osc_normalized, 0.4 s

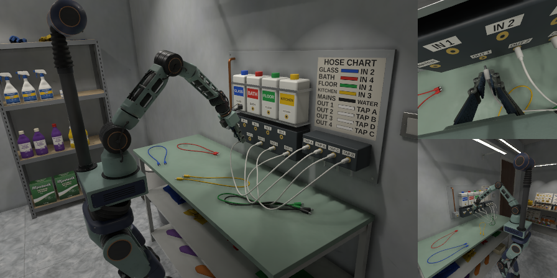R 702 83 194, 50 0 -87, -1 -100 -1, 15. Base. Camera -197 -1106 700, 48 82 -32, 85 -52 -6

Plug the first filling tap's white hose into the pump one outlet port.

[0.129, -0.002, 0.023, 0.000, 0.000, 0.000, 0.92, 0.000, 0.000, 0.000]
